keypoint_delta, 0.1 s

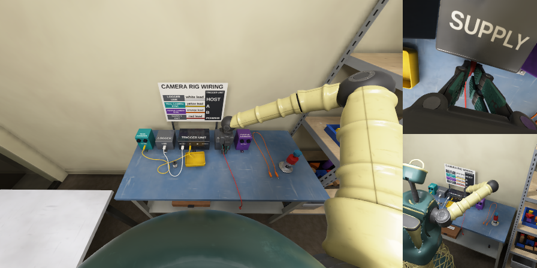R 153 724 559, 0 100 -2, 100 0 0, 11. Base. Camera 780, 0 72 70, 100 0 0

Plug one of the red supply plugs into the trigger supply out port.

R500500507506500502496500501 B500500500
